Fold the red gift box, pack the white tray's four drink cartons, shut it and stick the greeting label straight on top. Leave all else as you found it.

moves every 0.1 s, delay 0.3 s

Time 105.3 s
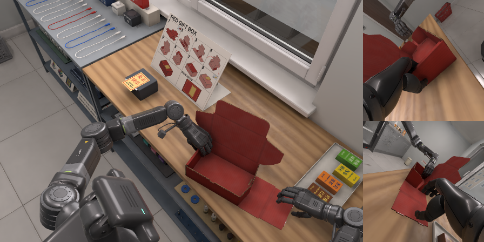C551 R589762363464588532427453549057t515510624i521582625m504583625r487583622l472585609e577732281 L513770426518598502425512564003t516457621i520438625m504439623r487440620l473439609e418729413

R506521495501500501500 Lt501478489l499501500
R504526496
R499520500
R495511503
R492503506500500500500
R487501508e500502497
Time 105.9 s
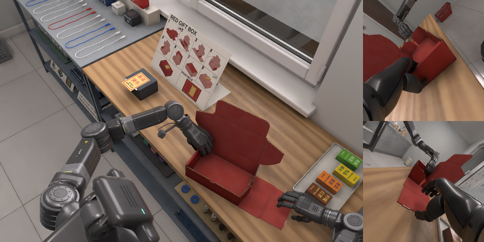C551 R590770362463587533427451549057t515510624i521582625m504583625r487583622l472585609e575735283 L513770426518598502425512564003t515457621i520438625m504439623r487440620l472440609e418729414

R484500510
R488500508
R492500505t501501501
R495497503t502505501
R495492503t502507501
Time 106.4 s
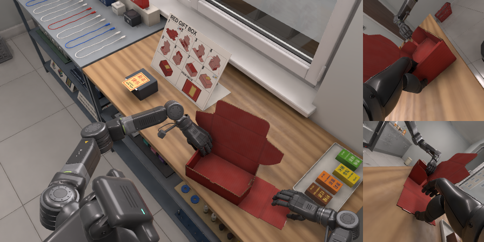C551 R586770365464587533427452549062t514506624i521582625m504583625r487583622l472585609e575735282 L513770426518598503425512564003t515457621i520438625m504439623r487440620l472440609e418729414

R494484504t502510501
R492476505t502512500
R489473507t502515500
R486474509t502517500
R482477511t502519500
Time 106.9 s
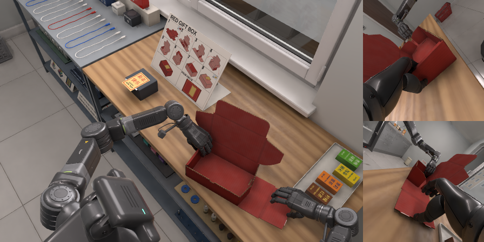C551 R585767365464588532427452549066t515502624i521582625m504583625r487583622l472585609e576735281 L513770426518598503425512564003t515457621i520438625m504439623r487440620l472440609e418729414

R482481512t502521499
R491489505 Lt500478489i500512496m501509497l501501500
R509495494t499498500
R518499487t498491501
R519502487t498491501e503494499
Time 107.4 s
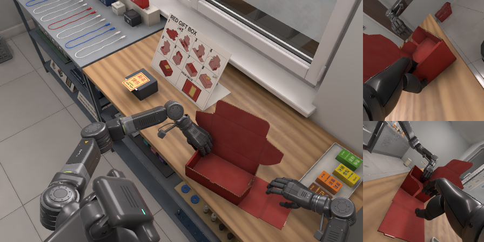C551 R579756370464587532427452549047t517521624i521582625m504583625r487583622l472585609e577733281 L513770426518598502425513564003t515457621i520438625m504439623r487440620l472440609e418729414

R516509489t499495500e502496500
R513517491
R509523493
R506526495
R504527496
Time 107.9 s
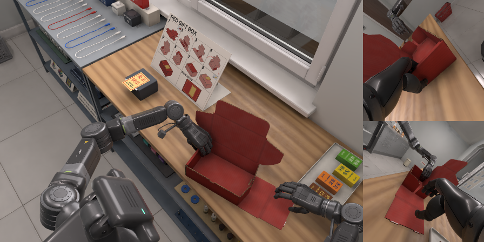C551 R587759364463587533428451549056t515511624i521582625m504583625r487583622l472585609e577731280 L513770426518598503425512564003t515457621i520438625m504439624r487440620l472440609e418729414

R502524498
R494513504
R488500508t500501500i500499500r500499500l501499500
R486486510m500499500
R489478507t500503500i500497500m500497500r500497500l500497500
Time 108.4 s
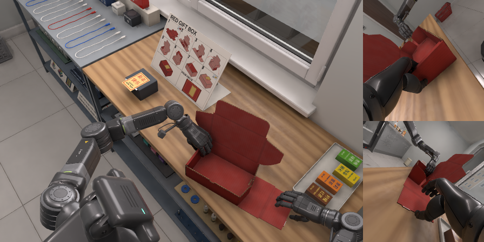C551 R588770363463587533428451549056t515511624i521582625m504583625r487583622l472585609e575735282 L513770426518598503425512564003t515457621i520438625m504439624r487440620l473440609e418729414

R491477506t501508500i500498500m500499500r500495500l500495500
R491481505t501513500i500497500m500499500
R490485507
R490486507t500509499i500496500m500498500r500497500l500497500e502495498
R490487507500500500500t500508499i500495500m500496500r500496500l500496500
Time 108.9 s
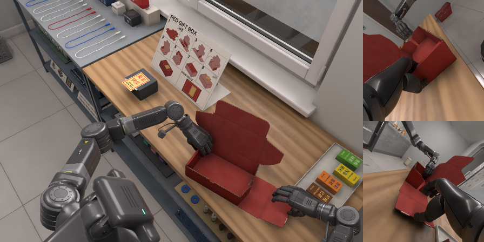C551 R585764365464587532427452549058t515507624i521580625m504581625r487579622l473581609e576734281 L513770426518598503425512564003t515457621i520438625m504439623r487440620l473440609e418729414

R489490506499500499500t500502500m500496500r500495500l500495500
R489493507497500496500t500502501i500496500m500495500r500495500l500496500
R490495507496500493500t500502501i500496500m500495500r500494500l500495500
R491497506495500491500i500496500m500495500l500496500
R492499504494500491500t500504500i500496500m500495500r500495500l500495500
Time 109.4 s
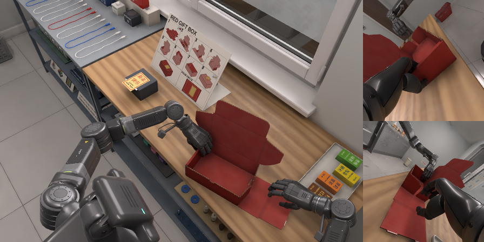C551 R579758369465588531426454549039t515521624i521574625m504576625r487573622l473575609e577732280 L513770426518598503425512564003t515457621i520438625m504439624r487440620l473440609e418729414

R495501502495500492500t500505500i500496500m500495500l500496500
R497503502495500493500i500496500m500495500r500495500l500495500
R498505501496500495500t500505500i500496500m500495500
R498505501497500495500t499505500i500496500m500495500r500495500l500495500
R500504499498500496500t499505500i500496500m500495500r500494500l500495500
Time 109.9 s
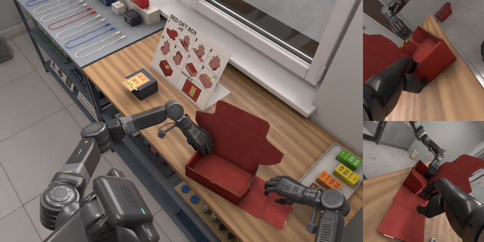C551 R577758371477594524421467552027t515526625i521568625m504569625r487566622l472568609e578730281 L513770426518598503425512564003t515457621i520438625m504439624r487440620l473440609e418729414

R501503499498500497500t500505500i500496500m500495500r500494500l500495500
R502502498498500498500t500505500i500496500m500495500r500494500l500495500
R502502499t500505500i500496500m500495500r500494500l500495500
R502502498499500498500t500505500i500496500m500495500r500494500l500495500
R502502498t500505500i500496500m500495500l500495500
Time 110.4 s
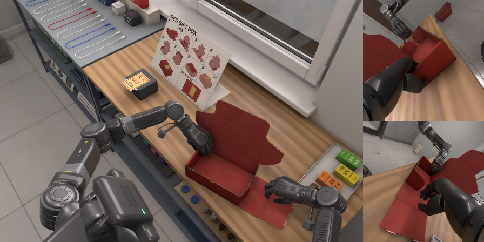C551 R577761371483597519419475554011t515534625i521561625m504560625r487557622l472560609e578729281 L513770426518598503425512564003t515457621i520438625m504439624r487440620l473440609e418729414

Rt500505500i500495500m500495500
Rt500504500i500495500m500495500
Ri500495500
Rt500507498i500497499m500498499
Rt502518493i499491497m500496498
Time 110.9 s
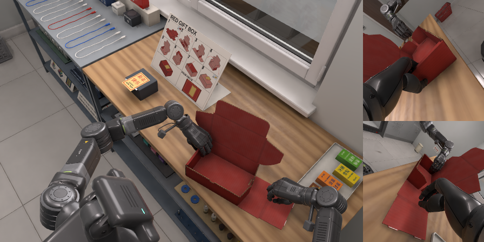C551 R578762370485597518419477554000t515541625i521555625m504553625r487551622l472554609e578729281 L513770426518598503425512564003t515457621i520438625m504439624r487440620l473440609e418729414

Rt502522490i499490495m500495497 Li500511497m501508497l500502499
Rt501511496i500494498m500497499
R499496500t502508497i500495498m500499499r500501500
R498491501501500501500t501498499i500500499m500504500r500505500l500505500
R498486501502500502500t500489500i500507500m500508500r500508500l501507500
R498486501502500503500t500486500i500508500m500508500r501508499l500508500
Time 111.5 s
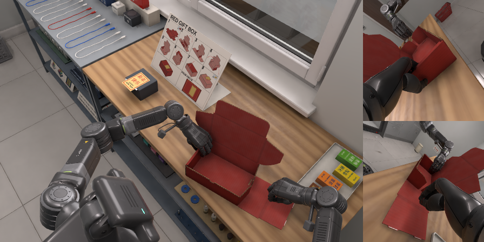C551 R578762370485597518419477554000t514546623i521554626m504551625r487551622l472553609e578729281 L513770426518598503425512564003t515457621i521438625m505439624r487440620l472440609e418729414

R498487500502500503500t500492501i500503500m500504500r500504500l500503500
R498490500501500503500t500493501i500504500m500505501r500505500l500505500
R499491500502500503500t500495501i500504500m500506501r500506500l500506500
R500493500502500503500l500506500
R500494500502500503500t500496500i500503500m500504500r500504500l500504500
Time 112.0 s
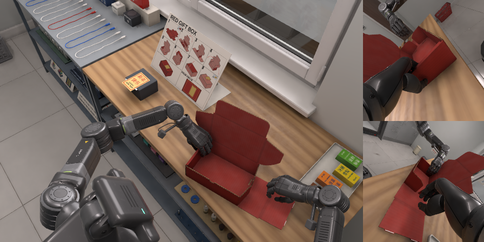C551 R577756370481596521420473553011t515534624i521560625m504559625r488560622l472561609e578728281 L513770426518598502425512564003t515457621i521438625m505439624r487440620l472440609e418729414

R500495499502500503500t500496500i500504500m500504500r500504500l500504500
R500496499502500503500t500496500r500504500
R501497498502500503500t500496500i500505500m500504500r500504500l500504500
R501497499502500503500t500496500m500504500r500503500l500504500
R502497498502500503500t500495500i500505500m500505500r500504500l500505500
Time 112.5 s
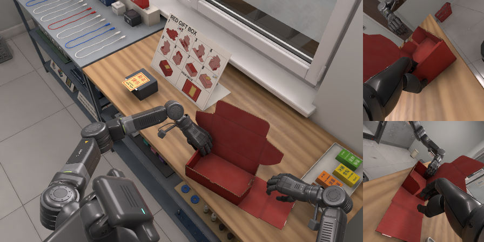C551 R577753370477594524421467552025t515527624i521567625m504567626r488567621l472569609e578728281 L513770426518598502425512564003t515457621i521438625m505439624r487440620l472440609e418729414

R504499497502500503500
R507503494502500504500t501495500i500505500m500505500r500505500l500505500 Li500512496l501502500
R511508492503500504500
R514513490503500504500t500495500i500505500m500505500r500505500l500505500
R517516488503500504500e499503497
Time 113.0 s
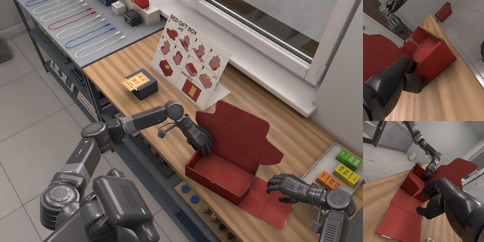C551 R579753369472592527423461551037t514521624i521573625m504573626r488573621l472575609e578729280 L513770426518598502425512564003t515457621i521438625m505439624r487440620l472440609e418729414

R518519487502500504500t500495500i500505500m500505500r500505500l500505500
R519523487502500503500i500503500
R518528488502500503500t500495500i500504500m501504500r500505500l500504500
R512528491r500503500
R504525496501500501500t500498500
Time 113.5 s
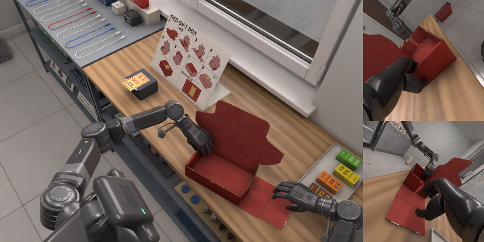C551 R586760364466589531426454549050t515515624i521580625m503580626r488580621l472583609e577732280 L513770426518598503425512564003t515457621i521438625m505439624r487440620l473440609e418729414

R497516501
R493508504
R490501507
R485501510
R486500509
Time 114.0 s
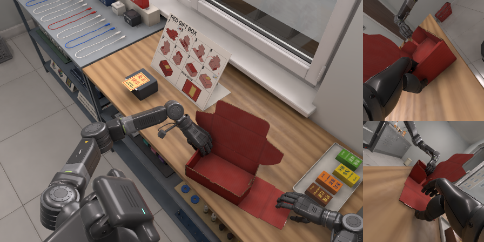C551 R589771362463587533428451548056t515512624i521583625m504583626r487583621l472586609e575735282 L513770426518598503425512564003t515457621i521438625m505439624r487440620l473440609e418729414

R490500506t501499500
R493499504
R495495503t502506501
R494488503t502508501
R493479504t502511501e504493496
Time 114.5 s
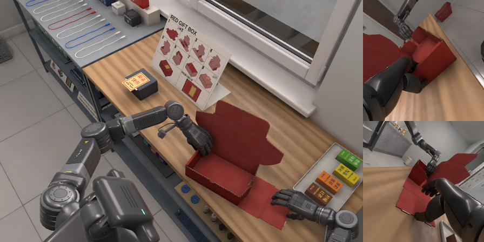C551 R586770365464587533427452549063t514505624i521583625m504583626r487583621l472586609e575736281 L513770426518598503424512564003t515457622i521438625m505439624r487440620l473440609e418729414

R491474506t502513500
R487473508t502516500
R484475510t502517500
R481478512t502520500
R486485509t502522499
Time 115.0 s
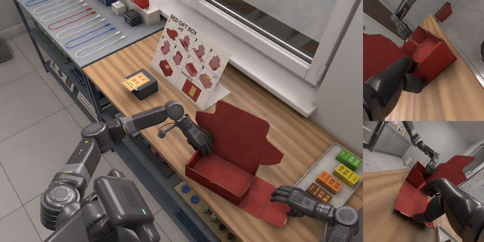C551 R584764366464587533427452549066t515502624i521583625m504583626r487583621l472586609e576734280 L513770426518598503424512564003t515457622i521438625m505439624r487440620l473440609e418729414

R497493502t503523499
R508501494t503523499
R514504490t503518498
R515507489
R514512490t499493501
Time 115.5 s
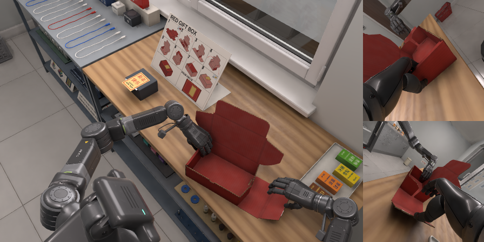C551 R581755368465588532427453549059t515509624i521583625m504583626r487583621l472586609e577731280 L513770426518598503424512564003t515457622i521438625m505439624r487440620l473440609e418729414

R510519492t498486502
R507524494t498487502
R505526496 Li500511496l502502499
R504526497t500497500
R499519500
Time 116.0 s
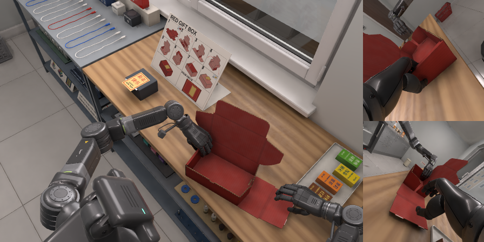C551 R587761364463587533427451548052t516516624i521583625m504583626r487583621l472586609e577733281 L513770426518598503424512564003t515457621i521438625m505439624r487440620l473440609e418729414

R491507506e499502499
R486492509t500503500i500499500m500499500r500499500l501498500
R487481508t500508499i499496499m500498499r500494500l501494500
R490477506t501518498i499492499m500495499
R493480505t502527495i499487499m500493499l500496500
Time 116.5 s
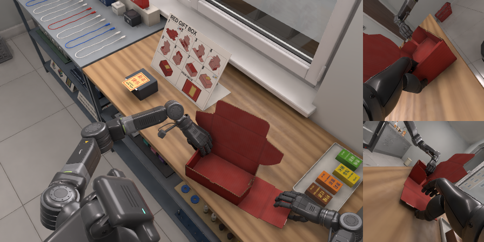C551 R588770363463587533428451548057t515511625i521583625m504583626r487583621l472586609e575735282 L513770426518598503424512564003t516457621i522438625m505439624r487440620l474440609e418729414

R493484505m500494499
R491486505t499491502i501502501m500498501r500499500
R490487506t498485503i501503501m500498501r500496500l500497500
R489489507499500499500t498485503 Lt501478489i499511497m499508497l500501499
R489491507498500497500t499498500i500497500m500495500r500496500l500496500
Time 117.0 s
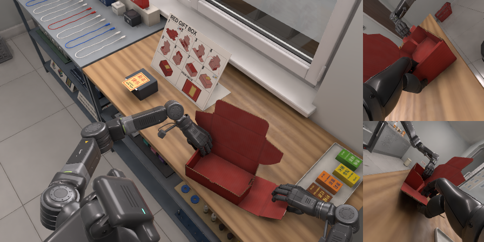C551 R583762367463587533427451548022t517535621i520570624m504575624r487578621l473579609e576733280 L513770426518598503424512564003t516457622i522438625m505439624r487440620l474440609e418729414

R488494507496500494500t500508499m500499500r500495500l500494500
R489496506495500492500t501519497i500493499m500498499
R491498506494500492500t503530492i499488497m500496498r500497500
R494500504495500492500t503526492i499489497m500495498
R495503503495500493500t503522491i500490497m500495498
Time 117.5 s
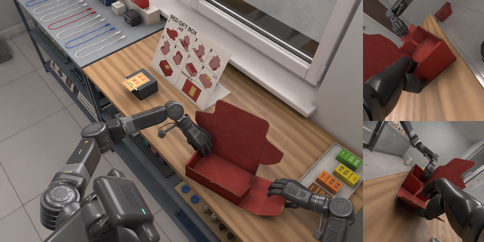C551 R579758369467589531426455550038t515519624i521572625m505572625r488572621l473574609e577732280 L513770426518598502424512564003t516457621i521438625m503439624r487440620l473440608e418729414

R496504502496500494500t501506497i500498499m500498499
R497505501496500494500t501509496i500495498m500498499
R498506500497500495500t501508497
R499505499497500496500t502514494i500489497m500493499r500497500l500497500
R500504499r500493500l500493500
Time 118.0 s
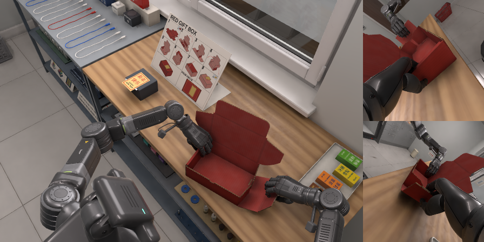C551 R577758371478595523421469553002t517546617i521560622m505567623r488569621l473571609e578730281 L513770426518598502425512564003t516457621i521438625m503439624r487440620l473440608e418729414

R500504499498500498500t502514494i500487497m500494500r500493500 Lm501508497l500501500
R501504499t502515493i499486495m500495500r500494500l500494500
R501503498t502516492i499485495r500496500
R501502498t502518491i499485494m500495499r500497500l500497500
Ri499484494m500495498r500497500l500497500e501497499
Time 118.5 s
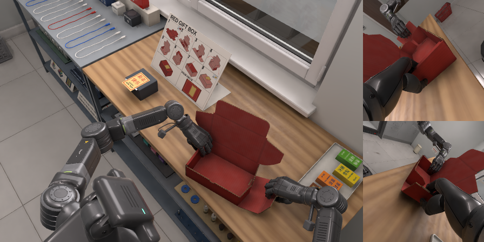C551 R577761370484597519420476554000t517547618i521559623m505561622r488563622l472565609e578729281 L513770426518598502425512564003t516457621i521438625m504439624r487440620l473440608e418729414

Rt503520490m500494498r500495498
R499500500
R499500500500500499500t503521489i500484494l500499500
hold
Rt503522488i500483493m500494498r501497499l500499500
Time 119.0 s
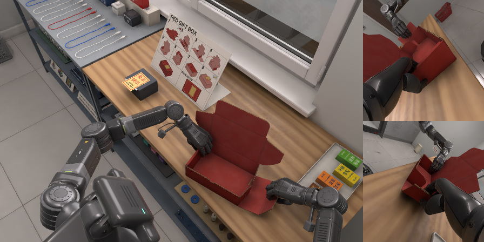C551 R578762370484597519419476554000t516546619i520558624m504560623r487560622l472560609e578729281 L513770426518598502425512564003t516457621i521438625m504439624r487440620l473440608e418729414

R498497501
R495486503499500498500
R490474507497500496500t504523488m500493498l500499500
R484467511495500493500
R479468514494500491500
R475473516492500487500t503524487i500483493m501493497r500498499l501497499
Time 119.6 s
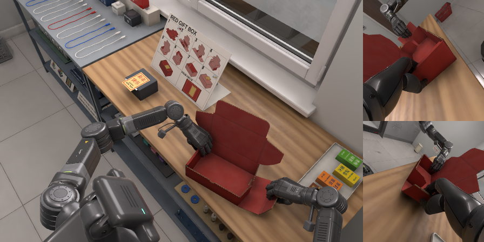C551 R578760370485597518419477554000t516546620i520558624m504559624r488559621l472559609e578728281 L513770426518598502425512564003t516457621i521438625m504439624r487440620l473440608e418729414

R473477518489501484500 L500507499
R470482520488501483500
R468485521488501482500e494476537
R467490522489500482500e490477540
R466494523489500483500e486479542
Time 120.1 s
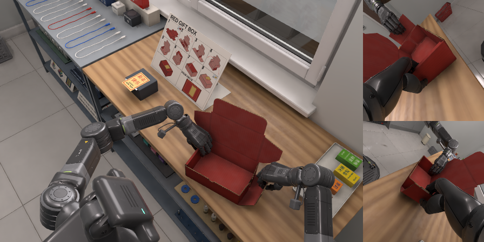C551 R569747376502600507417498555000t516546620i521558624m504559624r488559621l472558609e579720290 L513770426518598502424512564003t516457622i521438625m504439623r488440620l473440608e418729414

R465498523490500485500
R469501521492501487500t503518491i499487495m500494497r500499500l500498500
R492500506499501497500t501506497i500495498m500498499l500499500
R515498490506501508500t500499500i500501500m500501500r500501500l500498499 Lt500477489i499513496m501509497r501503499l500499501
R530497479511501515500i500503500m500503500r500502500l500500499
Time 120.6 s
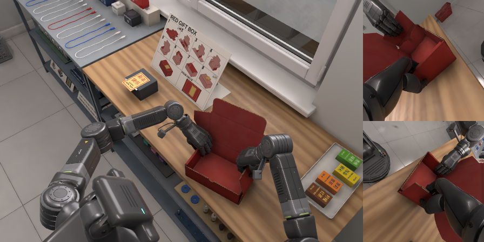C551 R553743386532594487421534552000t516546620i521557624m504558624r487559621l472560610e571709312 L513770426518598502425513564003t516457622i521438625m504439623r488440620l473440608e418729414

R532498478511500515500i500501500m500501500r500501500l500499500
R527499481510500513500t500501499i500501500m500501500r500501500l500501500 Lm500509496l500501500
R521501485508500512500t500498499i500503500m500503500r500503500l500503500
R517502488507500510500t500497500i500505500m500504500r500504500l500504500
R515503489506500509500t500497500i500503500r500503500l500503500
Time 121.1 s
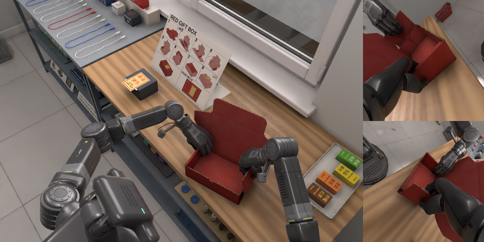C551 R560743382519598496418519555002t516543621i521560625m504560624r487561622l472560610e577714300 L513770426518598502425513564003t516457622i520438625m505439624r488440620l473439609e418729414

R514503490506500508500t499489502i500505500m500504500r500504500l500508500
R515502490505500508500t499489503i500503501m500503501l500506500
R515498490505500507500t499487503i500505501m500505501r500505500l500507500
R515493489504500507500l500503500e503499487
R516481488504500506500t500492501i500505500m500505500r500505500l500505500
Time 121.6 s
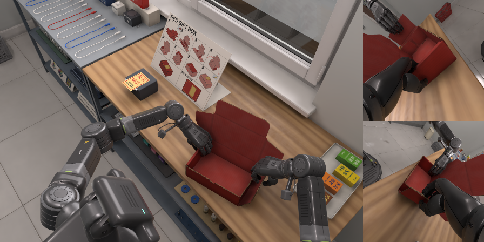C551 R567744377503600507417499556015t516535622i521565625m504565624r487566622l473567610e579719290 L513770426518598502425512564003t515457622i520438625m504439623r488440620l473440609e418729414

R516471488504500506500t500497500i500501500m500501500r500501500l500501500
R515475489505500506500t500494500i500505500m500505500r500505500l500505500
R513488490505500507500t500498500i500502500m500502500r500502500l500502500
R512497491505501507500t500494500i500507500m500507500r500507500l500506500
R511499492505501507500t500498500i500502500m500502500r500502500l500502500
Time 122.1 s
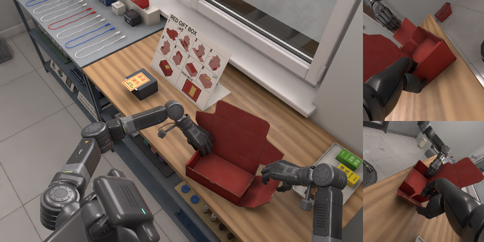C551 R575737372492599514418486555033t515523624i521571625m504571625r487571622l473573610e581717285 L514770426518598502425512564003t515457622i520438625m504439623r488440620l473440609e418729414

R511500492505500506500t500493500i500506500m500506500r500506500l500506500
R511500491505500506500t500498500i500501500m500501500r500501500l500502500 Lm500509497r500502499l500502500
R511500491506500507500t500493500i500506500m500506500r500506500l500506499
R511500492506500507500t500498500i500502500m500502500r500502500l500501499
R511501492506500507500t500493500i500507500m500507500r500507500l500506500 Ll500500499
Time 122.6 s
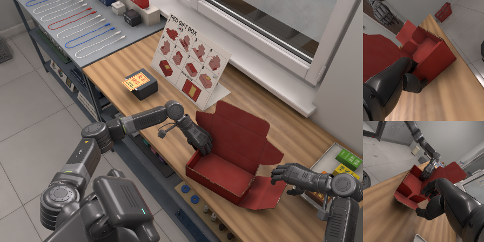C551 R580735368482596522420472554047t515516624i521578626m504578625r487578622l473581610e581720281 L514770426518598502425512564003t515457622i520438625m504439623r488440620l473440609e418729414

R511501492505500506500t500498500i500502500m500502500r500502500l500502500
R510501492505501507500t500494500i500506500m500506500r500506500l500506500
R509501493505501506500t500495500 Ll500502500
R506501495504500504500i500504500m500504500r500504500
hold
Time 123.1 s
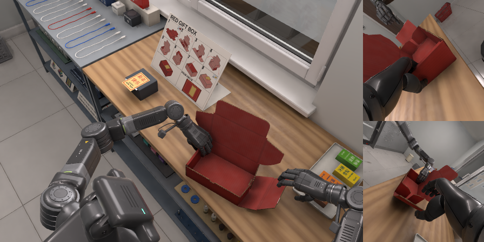C551 R585736365471591531424459551058t515510624i521584626m504584625r487584622l473586609e580723278 L513770426518598502425512564003t515457622i520438625m504439624r488440620l472440609e418729414

hold
hold
R512513493499500502500
R524529485500499503500
R527545483501499506500e497507509
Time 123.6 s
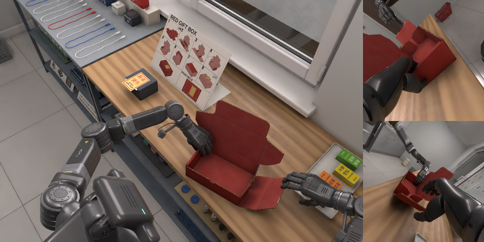C551 R587736363467587535427452549067t515506624i521588626m504588625r487588622l473590609e580724278 L513770426518598502425512564003t515457622i520438625m504439624r488440620l472440609e418729414

R519550489503498508500t500499500i500501500m500501500r500501500l500501500
R500547501505499511500
R482537512507499512500m500501500r500501500
R470513520506500509500 Lr500502500l501500500
R466491523504500506500
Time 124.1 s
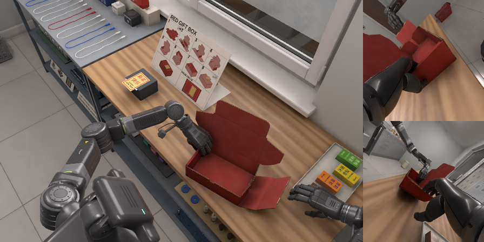C551 R596753358458583537431445546068t515505624i521588626m504588625r487589622l473591609e578728283 L513770426518598503425512564003t515457622i520438625m504439624r488440620l472440609e418729414

R463484525504500506500
R460493526505500508500t500501500i500499500m500499500r500499500e493517498 Ll500502499
R460507526507500509500t501505500e489521503
R464515524507500510500t501510500i500496500m500497500r500497500l500497500e487523506
R474514517506500509500t501520499i500490500m500494500
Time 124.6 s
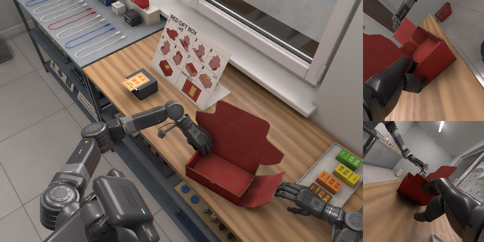C551 R581755368447573543439432541069t515505624i521589626m504589625r487589622l473591609e574738283 L513770426518598503425512564003t515457622i520438625m504439624r488439620l473439609e418729414

R484507511505500507500t501521497i500488499m500492499r500495500l499496500
R492499506504500505500t501521496i500487499m500490499l499499499
R493497504503500504500t499489501i500503500m500499500r500496500l500496500
R491494505501500501500l499501498
R487491508498500497500t499487502i500505501m500500501r500495500l499496499
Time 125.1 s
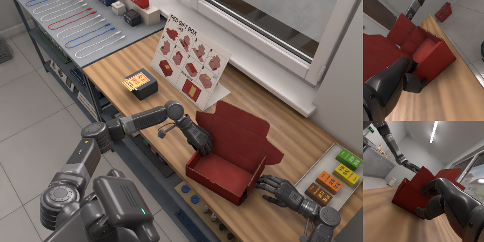C551 R568759376438562549449421534043t516523624i521579625m504583625r487586622l474584611e570745285 L513770426518598502425512565003t515457622i520438625m504439624r488439620l472440609e418729414

R483486511495500492500t500495500i500504500m500500501r500499500l499499499
R480485513492500489500t500501500i500499500m500498500r500498500l499505499
R480487514493500489500m500498500r500498500l499502499
R481491513495500492500t500502500i500499500m500497499r500497500l500502499
R483497511494500491500t500505499i500499500l500497499
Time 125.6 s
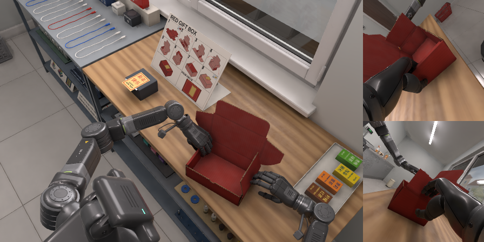C551 R563756380440564548446423535049t515515624i521578625m504580626r487580622l473579610e570744285 L513770426518598502425512565003t515457622i520438625m504439624r488440620l472440609e418729414

R485500510492500489500t500501500i500501500m500499500l500498500
R490502508490500486500e508483504
R493504506489500484500i501503501e508480505
R496506504489500482500i501503501e508480506
R497508504489500482500e506482509
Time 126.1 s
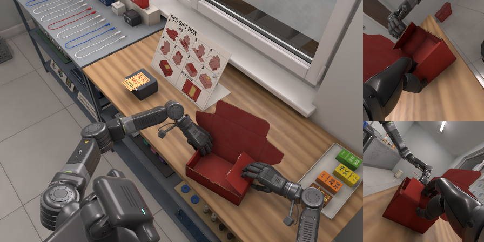C551 R556753384450576541436436542042t515518624i520574625m504577625r487578622l473580609e572741286 L513770426518598502425512565003t515457622i520438625m504439624r488440620l472440609e418729414

R499510505489500482500
R500511506490499482500t500501500r500499500l500499500
R501513507490499482500t500505500i499497500m500498500
R503515507491499482500t501508499i499495499r500494500l500494500
R505515507492499484500l500495500
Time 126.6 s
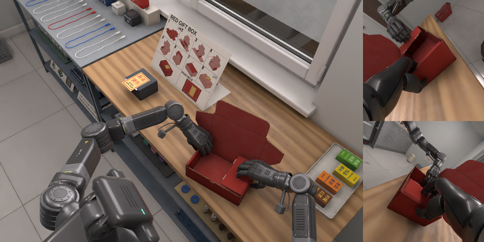C551 R555757386474593526422464551046t515517624i521578626m504578625r487578622l473579609e575732290 L513770426518598502425512564003t515457622i520438625m504439624r488440620l472440609e418729414

R506514506493498486500t500506499i500495499m500497499r500494500l500495500
R506513506494498487500t500503500l500497500
R506512505495499489500t500502500i500496500m500497500r500498500
R505510504496500491500t500502500i500496500r500498500l500498500
R504507502497500493500t500502500i500496500m500498500r500498500l500498500
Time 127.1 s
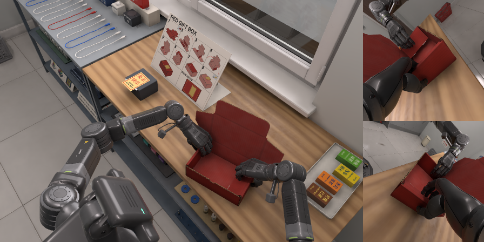C551 R557764389501599511414496552034t516525623i521574625m504575625r487571622l473573609e574726299 L513770426518598502425512565003t515457622i520438625m503439624r488440620l472440609e418729414

R503504501t500503500i500496500m500498500r500498500l500498500
Ri500496500m500498500r500498500l500498500
Rt500502500i500496500m500498500r500498500l500498500
R500500500t500502500i500495500m500497500r500497500l500497500
Rt500502500
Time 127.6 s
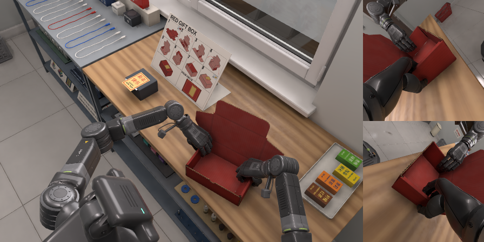C551 R560768391513599506414508551028t516528624i521571625m504571625r487568622l473570609e573725302 L513770426518598502425513565003t515457622i520438625m503439624r488440620l472440609e418729414

Rt500503499i499495499m500497500r500497500l500497500
Rt500505499i499494499m500497500r500497500
Rt500506499i500493499r500498499l500498500
Rt500507498m500497499r500497499
Rt500509498i500492498m500496499l500498500
R501501499t501510497i499491498m500495499
